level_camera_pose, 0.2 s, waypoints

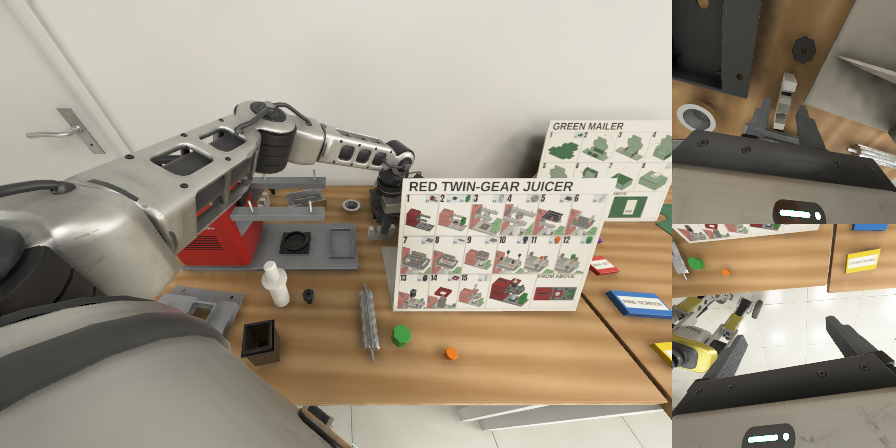R 432 154 55, 0 100 0, 99 0 15, 110. L 133 455 452, 0 100 0, 12 0 -99, 36. Base. Head 31 45. Camera 512, 0 71 71, 100 0 0
R608539264500600500599500515110 L533614363500600500512500401036 B500500500 E500500

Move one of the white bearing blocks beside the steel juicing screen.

L533618363500600500512500401036 E500499
